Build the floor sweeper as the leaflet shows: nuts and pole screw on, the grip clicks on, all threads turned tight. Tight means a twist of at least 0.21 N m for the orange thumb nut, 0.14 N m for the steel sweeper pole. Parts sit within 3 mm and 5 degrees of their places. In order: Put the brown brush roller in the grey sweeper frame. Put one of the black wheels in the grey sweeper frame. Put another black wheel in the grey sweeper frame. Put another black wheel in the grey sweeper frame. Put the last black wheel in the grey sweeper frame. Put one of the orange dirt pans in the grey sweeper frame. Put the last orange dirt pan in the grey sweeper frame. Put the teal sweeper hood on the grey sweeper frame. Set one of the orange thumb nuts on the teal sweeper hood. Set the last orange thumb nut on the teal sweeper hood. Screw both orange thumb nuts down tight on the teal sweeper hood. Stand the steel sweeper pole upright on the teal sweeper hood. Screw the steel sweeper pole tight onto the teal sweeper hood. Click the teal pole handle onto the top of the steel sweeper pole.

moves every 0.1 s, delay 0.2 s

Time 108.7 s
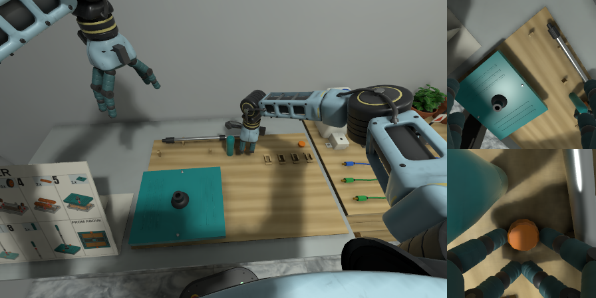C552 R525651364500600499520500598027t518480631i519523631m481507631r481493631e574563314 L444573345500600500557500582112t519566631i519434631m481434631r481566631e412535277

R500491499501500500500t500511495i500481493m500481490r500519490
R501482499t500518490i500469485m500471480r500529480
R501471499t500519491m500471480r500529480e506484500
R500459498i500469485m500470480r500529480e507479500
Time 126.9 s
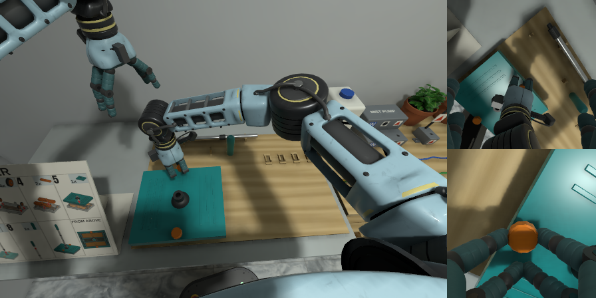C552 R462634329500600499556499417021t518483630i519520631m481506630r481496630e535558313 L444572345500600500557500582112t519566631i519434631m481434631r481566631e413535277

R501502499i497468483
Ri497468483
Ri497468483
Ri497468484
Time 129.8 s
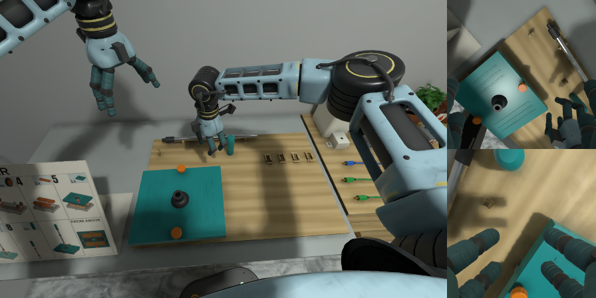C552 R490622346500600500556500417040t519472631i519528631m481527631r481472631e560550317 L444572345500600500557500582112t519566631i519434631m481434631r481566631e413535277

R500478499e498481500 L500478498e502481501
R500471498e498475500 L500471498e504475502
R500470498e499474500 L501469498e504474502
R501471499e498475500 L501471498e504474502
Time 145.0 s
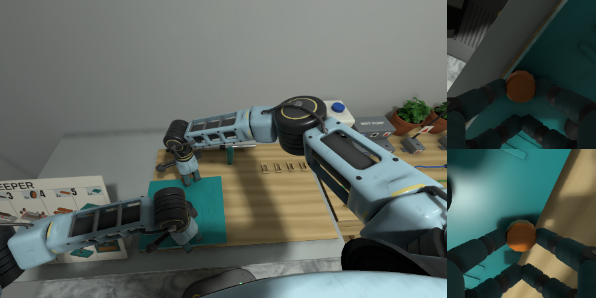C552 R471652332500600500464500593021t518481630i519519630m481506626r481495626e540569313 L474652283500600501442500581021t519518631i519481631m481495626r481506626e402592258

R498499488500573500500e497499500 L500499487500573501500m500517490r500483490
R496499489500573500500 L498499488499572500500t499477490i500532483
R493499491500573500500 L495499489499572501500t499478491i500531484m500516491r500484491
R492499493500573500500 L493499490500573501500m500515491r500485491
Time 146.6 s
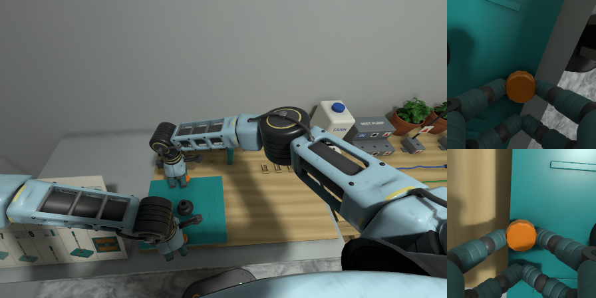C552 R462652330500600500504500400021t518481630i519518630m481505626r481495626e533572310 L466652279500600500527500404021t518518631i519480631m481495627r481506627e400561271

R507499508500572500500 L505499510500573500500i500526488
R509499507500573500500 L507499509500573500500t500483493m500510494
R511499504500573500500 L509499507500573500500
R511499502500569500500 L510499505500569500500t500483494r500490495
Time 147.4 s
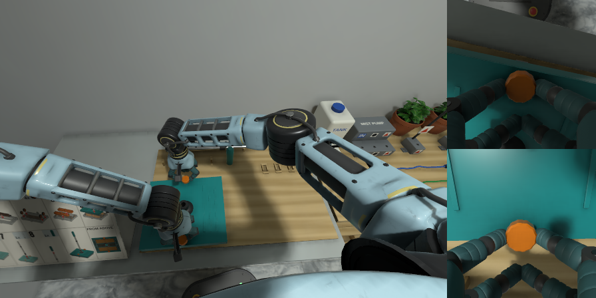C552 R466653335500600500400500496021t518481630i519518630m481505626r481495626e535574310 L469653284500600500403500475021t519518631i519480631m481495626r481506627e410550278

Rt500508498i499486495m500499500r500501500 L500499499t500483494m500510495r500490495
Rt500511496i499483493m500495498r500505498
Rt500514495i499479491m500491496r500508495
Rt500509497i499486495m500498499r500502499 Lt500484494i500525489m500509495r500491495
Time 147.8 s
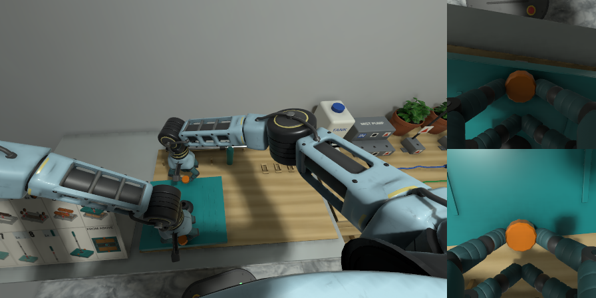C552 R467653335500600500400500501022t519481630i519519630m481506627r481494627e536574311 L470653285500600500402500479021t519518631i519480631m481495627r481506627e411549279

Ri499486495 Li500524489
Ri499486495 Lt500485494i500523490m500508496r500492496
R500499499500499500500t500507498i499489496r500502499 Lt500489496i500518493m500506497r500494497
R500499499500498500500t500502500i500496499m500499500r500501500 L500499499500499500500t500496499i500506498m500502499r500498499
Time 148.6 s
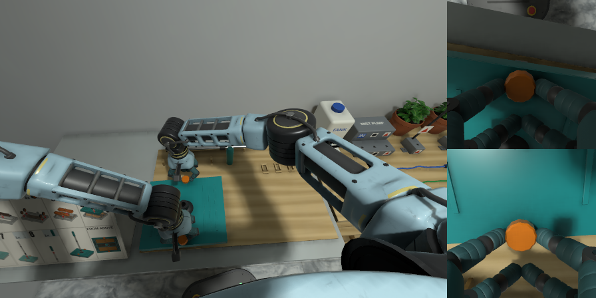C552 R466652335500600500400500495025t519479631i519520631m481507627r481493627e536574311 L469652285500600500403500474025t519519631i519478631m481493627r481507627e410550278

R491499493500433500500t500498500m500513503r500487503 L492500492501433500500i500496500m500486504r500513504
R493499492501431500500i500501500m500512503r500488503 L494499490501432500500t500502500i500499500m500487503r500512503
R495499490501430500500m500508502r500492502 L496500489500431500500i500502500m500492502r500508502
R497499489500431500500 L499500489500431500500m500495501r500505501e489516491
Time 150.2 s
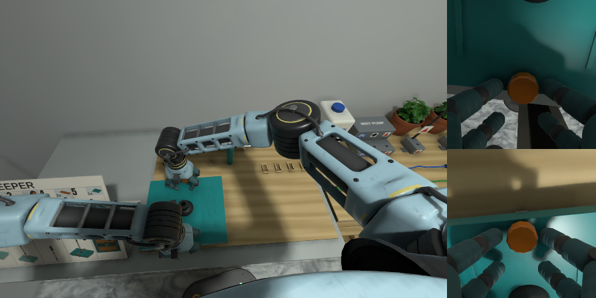C552 R467652326500600500600500510034t519475631i519525631m481525631r481475631e537571312 L472652276500600500596500528034t519525631i519475631m481475631r481525631e399575267

R509500506500430500500 L508500508501431500500e504520493
R507499508500431500500 L506499509501431500500
R506499509500431500500 L503499509500432500500
R504499510500431500500 L501500509500432500500
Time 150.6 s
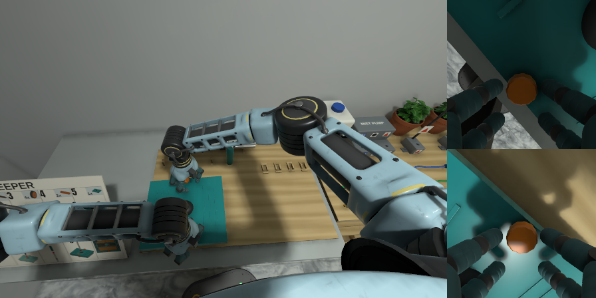C552 R470652328500600500560500580034t519475631i519525631m481525631r481475631e540569313 L475652278500600500544500590034t519525631i519475631m481475631r481525631e401582265

R501500510500431500500 L498500509500431500500
R499500510500431500500 L497500509501431500500
R497500509500431500500 L495500508501431500500
R495499507500430500500 L493500507501432500500e499513486
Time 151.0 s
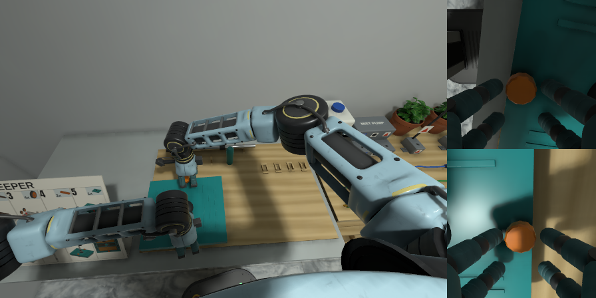C552 R471652331500600500492500600034t519475631i519525631m481525631r481475631e540569314 L475652281500600500474500597034t519525631i519475631m481475631r481525631e402588261

R493499506500434500500 L492500505500432500500e498512485
R495499504500453500500 L490500503500431500500e497512484
L490500501500435500500
L493500500501454500500
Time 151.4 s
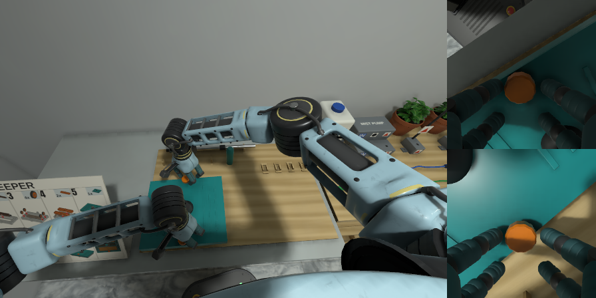C552 R469653334500600499417501555034t519475631i519525631m481525631r481475631e538569313 L472652284500600500407500538034t519525631i519475631m481475631r481525631e402594256

R500499499 L497499500501476500500
hold
hold
L501500499
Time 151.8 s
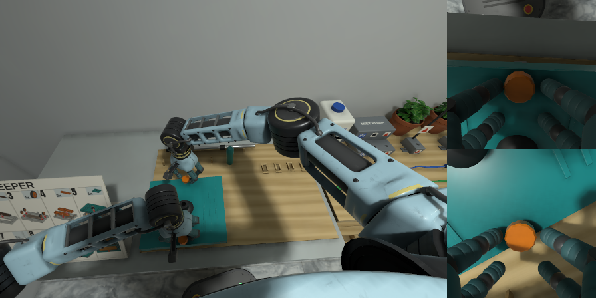C552 R469652335500600499410501544034t519475631i519525631m481525631r481475631e537569312 L470652285500600500401500488034t519525631i519475631m481475631r481525631e401597252

hold
hold
hold
hold
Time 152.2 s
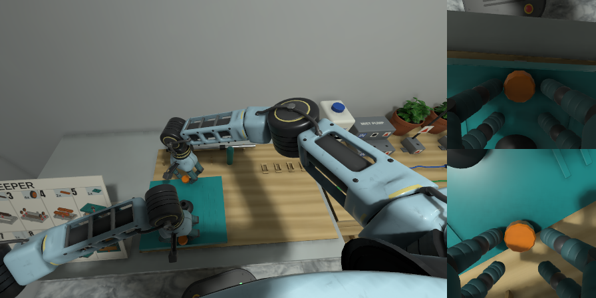C552 R469652335500600499410501544034t519475631i519525631m481525631r481475631e536569312 L470652285500600500401500487034t519525631i519475631m481475631r481525631e401597251

hold
hold
hold
hold
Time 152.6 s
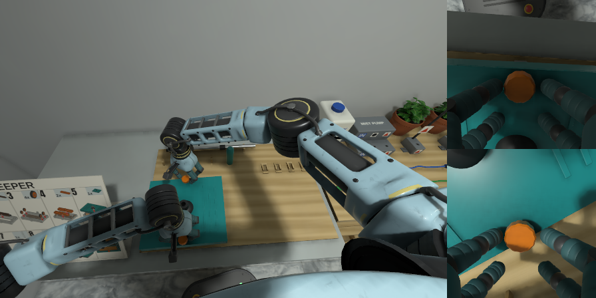C552 R469652335500600499410501544034t519475631i519525631m481525631r481475631e536569312 L470652285500600500401500488034t519525631i519475631m481475631r481525631e401597251

hold
hold
hold
hold
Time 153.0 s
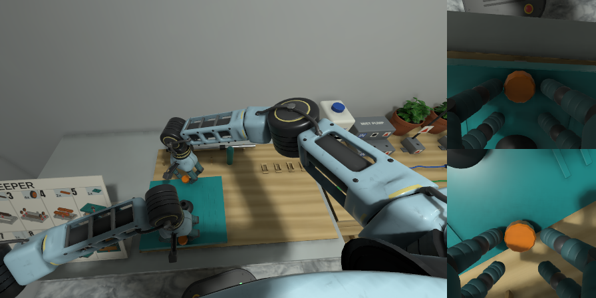C552 R469652335500600499410501544034t519475631i519525631m481525631r481475631e536569312 L470652285500600500401500488034t519525631i519475631m481475631r481525631e401597251

hold
R502499499t500503500i500497500m500497500r500504500 L502499499500501500500t500496500i500504500m500503500r500497500
R503499499501501501500t500504500i500496500m500495500r500505500 L503499499500502500500t500494500i500505500m500505500r500495500
R503499499501503501500t500504500i500496500r500505500 L504499499500503500500i500505500
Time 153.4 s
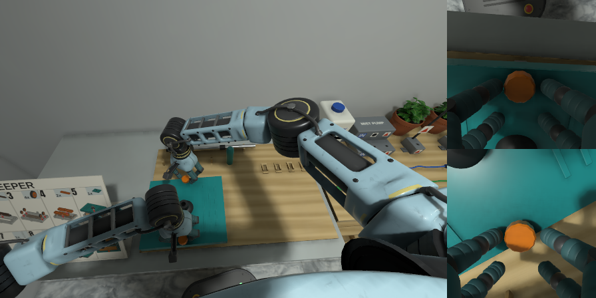C552 R469652335500600499410501544034t519475631i519525631m481525631r481475631e536569312 L470652285500600500401500488034t519525631i519475631m481475631r481525631e401597251

R503499499500506500500t500504500i500496500m500495500r500505500 L503500500500506500500t500494500i500505500m500505500r500495500
R503499498500515500500t500504500i500496500m500495500r500505500 L504500500500514500500t500499500i500505500m500505500r500495500
R504499496500526500500t500504500i500501500 L505500499500526500500t500495498i500506498m500505498r500495498
R506500494500543500500t500507498i500488496m500489496r500511496 L508500498500543500500t500486494i500519492m500517493r500483493
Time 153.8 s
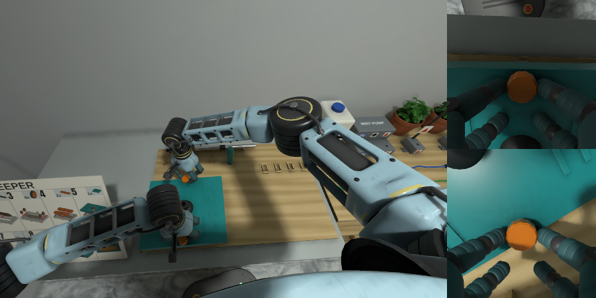C552 R469652335500600500413500549026t519480631i519522631m481519631r481481631e538569313 L471652285500600500400500493025t519521632i519479631m481481631r481520631e402597252

R507500492500557500500t500516493i500475489m500478489r500523489 L510500496500557500500t500478490i500530485m500527486r500473486
R506500490500566500500t500522489i500465482m500470482r500530482 L510499494500566500500t500476489i500533482m500528484r500473485
R504499489500570500500i500467483m500477486r500523486 L509499493500569500500t500476489i500534481m500520488r500481489
R502499488500572500500t500523490i500466483r500520488 L508499491500571500500m500518489e501481518
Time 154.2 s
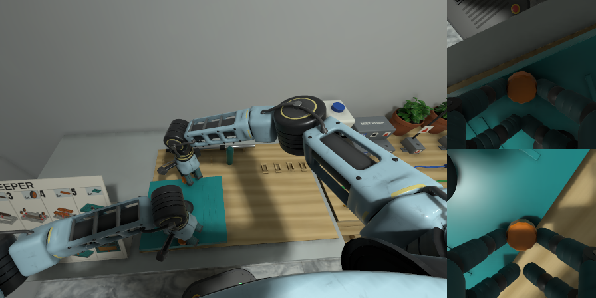C552 R471652333500600500440500580022t518481631i519520630m481509628r481491628e539569313 L473652284500600500406500535022t519519631i519481631m481494626r481506626e402595255

R500499488500572500500m500480489e501499500 L506499489500571501500
R497499489500572501500e498499500 L504499488500571501500
R495499490500572501500 L501499488500571500500
R493499491499572500500 L499499488500571500500
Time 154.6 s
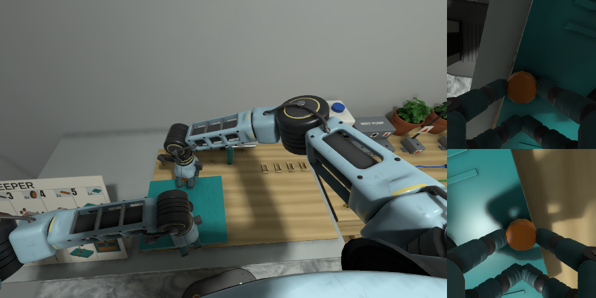C552 R472652329500600500520500598021t518482630i519519630m481506626r481495626e541569314 L475653282500600500463500593021t519519630i519482631m481495626r481505626e402589261

R492499493499572500500 L497498488500571500500
R491499495500572500500 L495499489500571501500
R490499497500572500500 L493499491500571501500
R490499500500572500500 L491499493500571501500
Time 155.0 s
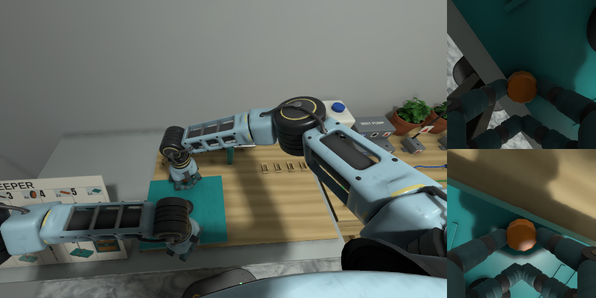C552 R469652326500600500592500540021t518482630i519519631m481505627r481495627e540569313 L475652278500600500555499584021t519519630i519482631m481495626r481505626e402583265

R490499502500572500500 L490498495500571500500e495474507
R491499504500572500500 L490498497500571500500e496473507
R492499506501572501500 L490499499500571500500e497473507
R494499508501572500500 L491499502500571500500
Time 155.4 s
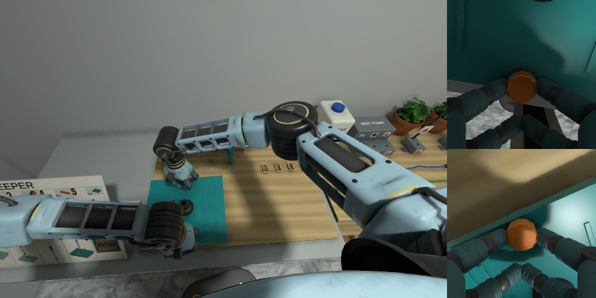C552 R466652326500600500594499466021t518482630i519519631m481505627r481495627e536571312 L472652276500600500597500525021t519519630i519482631m481495626r481505626e400575267

R496499509500572500500 L491498504500571501500
R498499509500572500500 L493498506500571501500
R500499509500571500500t501521490i499467482m500481488r500519488 L494499508500571500500
R503499509501571500500 L496499509500571500500
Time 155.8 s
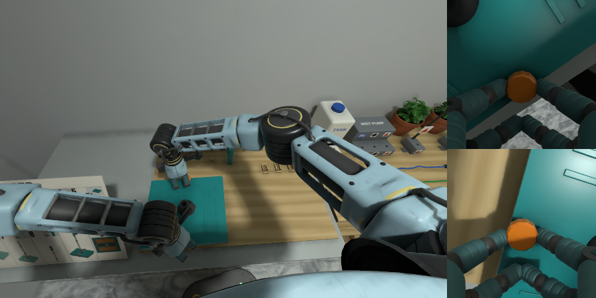C552 R463653329500600499525499403021t518482630i519519631m481505627r481495627e533572310 L468653277500600500576500435021t519518630i519481631m481495626r481505626e400567270

R505499509501572500500 L498499510500571500500
R507499508500572500500 L500498510500571500500
R509499507500572500500t500523490i499467482r500520487 L503498511500571500500e514478512
R511499505500572500500 L505499510501571500500
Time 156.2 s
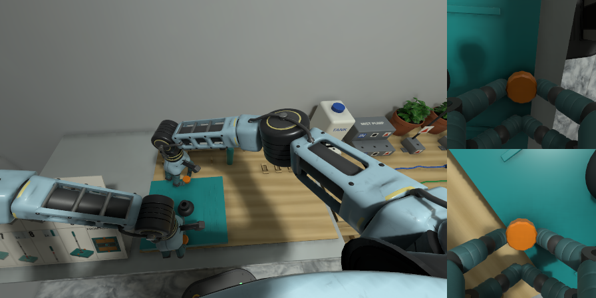C552 R463653333500600500444500417021t519482630i519519631m481505627r481495627e532573310 L467653280500600500502500400021t519519630i519482631m481495626r481505626e401560272

R511499502500568500500 L507499509501571500500
R508499500500548500500 L509498507500571500500
R504499499500525500500 L510498505500567500500
L508499503500548500500
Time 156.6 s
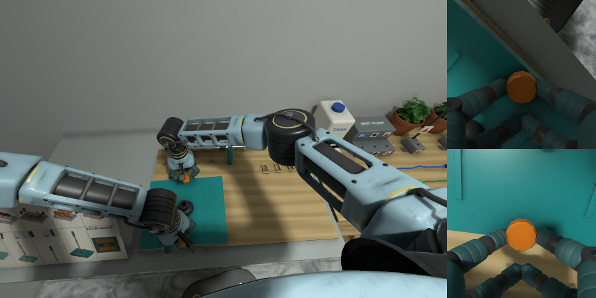C552 R466652335500600500401500485021t518482630i519519631m481505627r481495627e535574310 L468653283500600500426500433021t519518630i519482631m481495626r481505626e406553276

Rt500520492i499470485m500484490r500517490
Rt500514495i499478491m500492496r500509496
Rt500510497i499484495m500497499r500504499
Ri499484494
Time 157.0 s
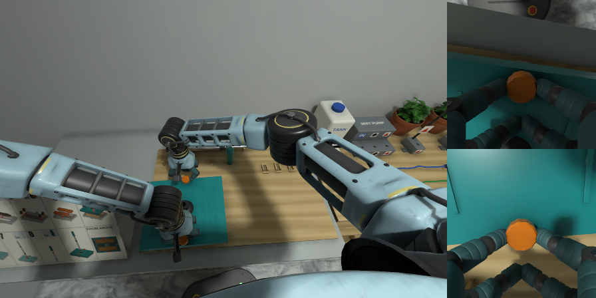C552 R467652335500600500400500499021t518482630i519519631m481505627r481495627e536574311 L470653284500600500403500478021t519518630i519481631m481495626r481505626e411549279

Rt501513496i499480492m500493497r500508496
R501499499500499500500t500507498i499490497m500496498r500504498 Lt500488496i501519493m500510495r500490495
R501499499500498500500t500500499i500499500m500499500r500500499 L500498499500497500500t500499500i500499500m500501500r500501500
R499499498500485500500t500498500i500502500m500502500r500498500 L498499498500484500500t500502500i500498500m500498500r500502500
R495499497500464500500t500496500i500504500m500504500r500496500 L495499497500463500500t500504500i500496500m500496500r500504500
R492500496500445500500t500494500i500506499m500512501r500488501 L493499495500445500500t500506500i500495500m500489502r500509502
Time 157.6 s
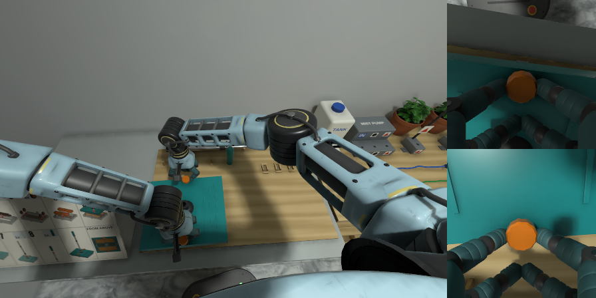C552 R467652335500600500400500498023t518481631i519520631m481506627r481493628e536574311 L470653285500600500402500479022t519519631i519481631m481495626r481506626e411549279

R491499494501435500500i500506499m500514502r500486502 L492499492500435500500t499506500i500495500m500487503r500512503
R492499492501432500500t500498500i500502500m500513503r500487503 L493500491500432500500t499503500i500498500m500487504r500513504
R494499491500431500500m500509502 L495500489500431500500t499500500m500490503r500510503e486515490
R496499490500431500500r500495502 L497500489500431500500m500493502r500507502e487516490
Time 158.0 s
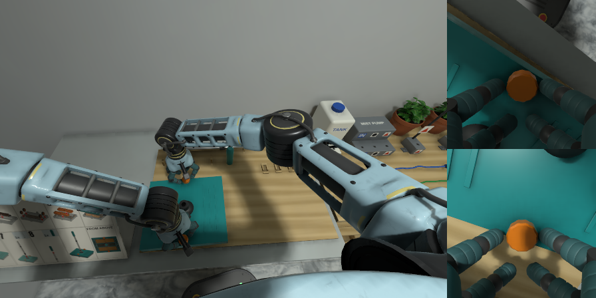C552 R465652334500600500415500447034t518475631i519525631m481515628r481484629e534574310 L468652283500600500428500431033t519525631i519476631m481486628r481514628e407552276

R498499489500431500500m500503501 L500500488500431500500t500499500e487517490
R500499489500431500500 L502500489500432500500e489520490
R502499488500431500500 L504500489500431500500e492521491
R504499489500431501500m500501500r500499500 L506500490500431500500m500499500e494521492
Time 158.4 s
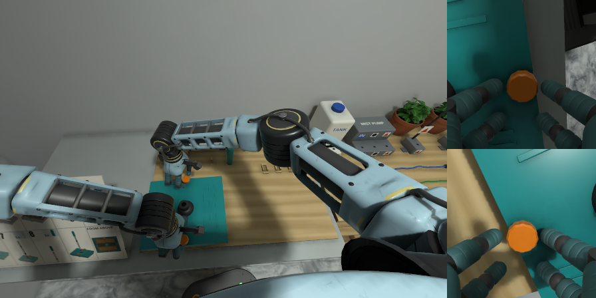C552 R463652331500600500482500402034t518475631i519526631m481524630r481476631e532573310 L467653280500600500501500400034t518525631i519475631m481477631r481524631e402558273

R506500490500431501500 L507500491500431500500e495521492
R508500491500431500500 L509500492500431500500e498522493
R510499493500431500500 L511499494500431500500
R511499495500431500500 L512499496500431500500
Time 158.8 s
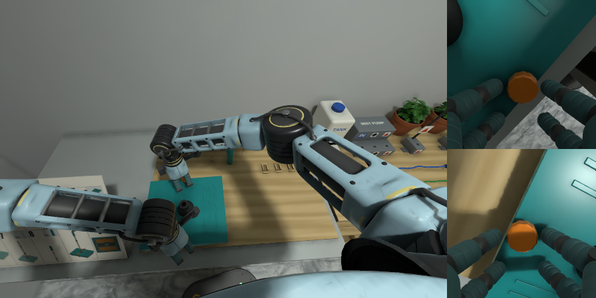C552 R463652328500600500560500420034t518475631i519526631m481525631r481476631e534572311 L468652277500600500574500433034t518525631i519475631m481475631r481524631e400565270

R512499497500431500500 L512500499501431500500
R512499499500431500500 L511500502501431500500
R511499501500431500500 L510500504500431500500
R511500503500431500500 L509500505500432500500
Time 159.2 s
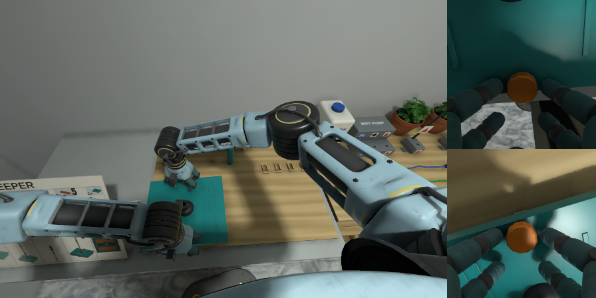C552 R467652326500600500599500490034t518475631i519526631m481525631r481475631e537571312 L472652276500600500600500509034t518525631i519475631m481475631r481524631e400573268

R510500505500431500500 L508500506500432500500e505519494
R508500507500431500500 L507500508501431500500e505517494
R506499509500431500500 L505499509501431500500
R504499510500431500500 L503499510500431500500
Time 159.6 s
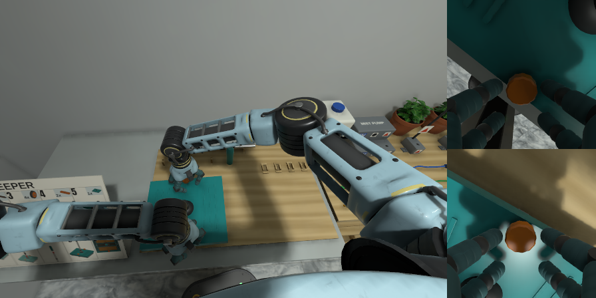C552 R470652327500600500575500566034t518475631i519526631m481525631r481475631e540569313 L475652277500600500562500579034t518525631i519475631m481475631r481524631e401581265

R502499510500431500500 L500500510500431500500
R500499509500430500500 L497500509500431500500
R498499509500430500500 L495500508500431500500
R496500508500431500500 L494500507501432500500
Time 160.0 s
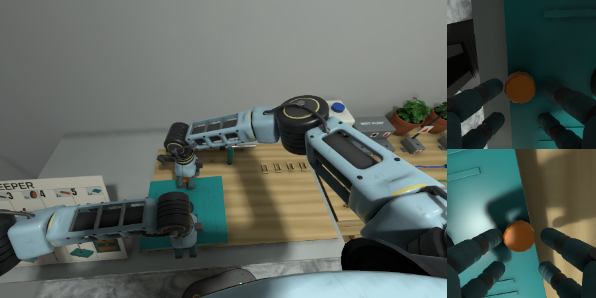C552 R472652331500600500502500600034t518475631i519526631m481525631r481475631e541569314 L476652281500600500484500599034t518525631i519475631m481475631r481524631e403588262

R494500507500431500500 L492500506501432500500e498513486
R494500505500443501500 L491500504500432500500
R496499503500465501500 L490500502500431500500
L492500501500443500500
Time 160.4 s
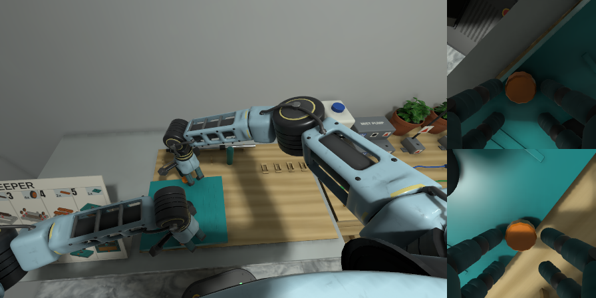C552 R470652334500600500428501569034t518475631i519526631m481525631r481475631e538569313 L474652284500600500417500555034t518525631i519475631m481475631r481524631e402593257

L495499500500465500500
hold
hold
L501500499
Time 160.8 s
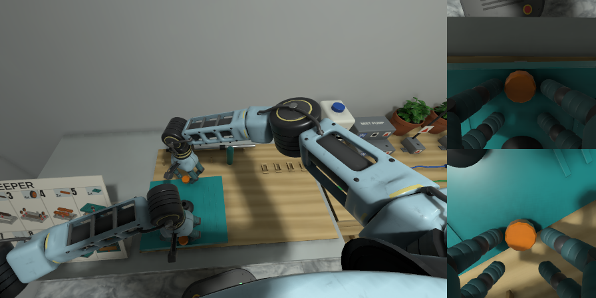C552 R469652335500600499410500544034t518475631i519526631m481525631r481475631e537569313 L471652285500600500400500494034t518525631i519475631m481475631r481524631e402597252

hold
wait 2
R502499498t500504500i500495500m500496500r500505500 L502499499501501501500t500496500i500505500m500505500r500496500
R502499498501502500500 L503499499501502501500
R502499498501503500500t500504500i500495500m500496500r500506500 L503499499500503500500t500496500i500505500r500496500
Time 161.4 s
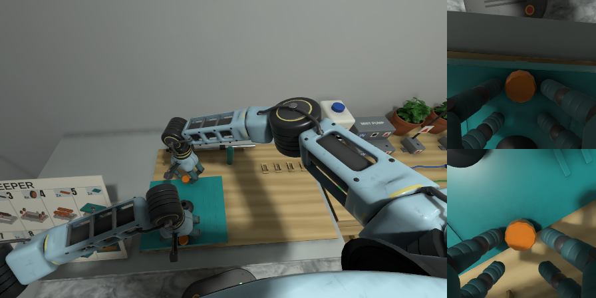C552 R469652335500600500410500544034t518475631i519525631m481525631r481475631e537569313 L471652285500600500401500487034t518525631i519475631m481475631r481524631e402597252

R502499498500506500500t500504500i500495500m500496500r500506500 L503499499500506500500t500496500i500505500m500505500r500496500
R503499498500514500500t500504500i500499500m500496500 L503500500500515500500t500501500i500505500m500504500r500496500
R505500497500526500500t500499500m500496500 L505500499500526500500t500499500i500501500m500501500r500499500
R506500494500543500500t500503499i500493498m500495499r500506498 L508500498500543500500t500491497i500514495m500512496r500488496
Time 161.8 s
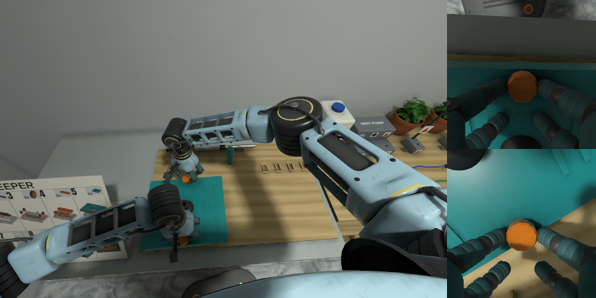C552 R469652334500600500412500547026t518479631i519521631m481521631r481481631e538569313 L471652285500600500400500491026t518522631i519480631m481480631r481520631e402597252

R507500492500557500500t500512496i500479492m500483493r500518492 L509500496500557500500t500482493i500526488m500523489r500476489
R506499489500567500500t500521491i500468484m500472485r500529484e505497502 L510499495500566500500t500476490i500534481m500531483r500469483e501483519
R505499488500570500500t500522490i500466482m500472484r500528483 L509499493500570501500t500478490m500522486r500478486e501481519
R502499488500572500500t500523490i500465481m500479488r500521487 L508499491500571501500t500477490i500534481m500519489r500481489e501481518
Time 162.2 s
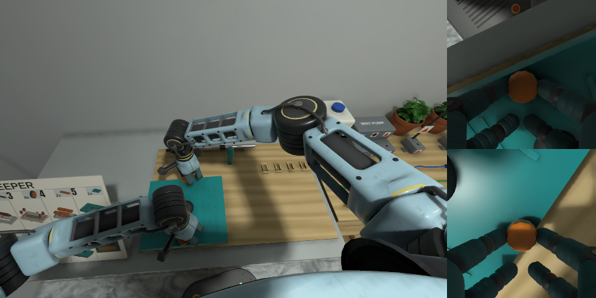C552 R471652333500600500449500586022t518481630i519520631m481510628r481492628e540569313 L474652284500600500410500543022t518520630i519482631m481494626r481506626e403595255

R500499488499572500500r500520488 L506499490500571500500
R497499488499572500500 L504499489500571500500
R495499489500572500500 L502499488500571500500
R493499490500572500500 L499499488500571501500
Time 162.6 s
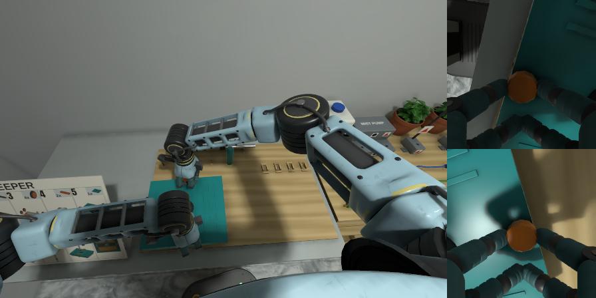C552 R472653329500600500531500595021t518482630i519519631m481507627r481496626e541568314 L476653281500600500473500596021t519519630i519482631m481495626r481505626e403589262

R492499492500572501500 L497499488500571501500
R491499495500572501500 L495499490500571501500
R490499497500572500500 L493499491500571500500e495475509
R490499499500572500500 L491499493500571500500
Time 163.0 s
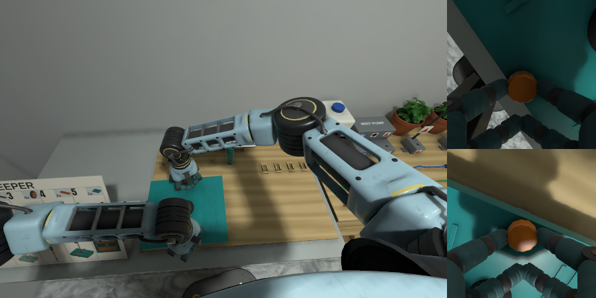C552 R469653326500600500592500539021t518482630i519519631m481507627r481496627e540569313 L476653277500600500554500584021t519519630i519482631m481495626r481505626e402583265

R490499501500572500500 L490499495500571500500
R491499503500571500500 L489499498500572501500
R492499505500572500500 L490499500500572501500
R494499507501572500500 L490498502500571501500
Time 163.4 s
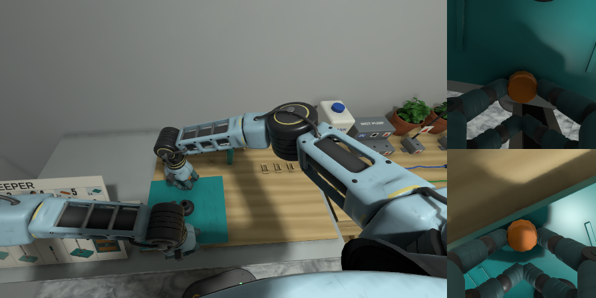C552 R465653326500600500590499455021t518482630i519519631m481507627r481496627e536571312 L472653275500600501599500515021t519519630i519482631m481495626r481505626e401575268

R496499508501572500500 L491498504500571500500
R498499509501572500500 L492499507500571500500
R500499510500572500500 L494499509500571500500e504473509
R503499510500572500500 L496499510500571501500
